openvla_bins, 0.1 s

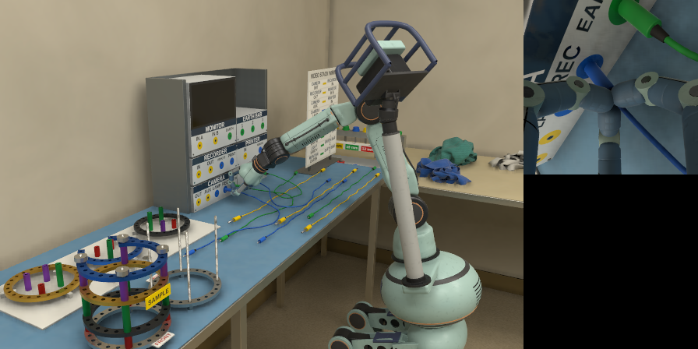R -109 59 1841, -64 56 53, 59 80 -12, 1, tips 0 -6 130, 9 4 133, -9 4 133. Base. Camera 606, 0 -96 -28

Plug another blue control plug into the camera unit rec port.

131 124 122 118 136 133 32 128 126 128 131 129 128 125 130 129 128 128 128
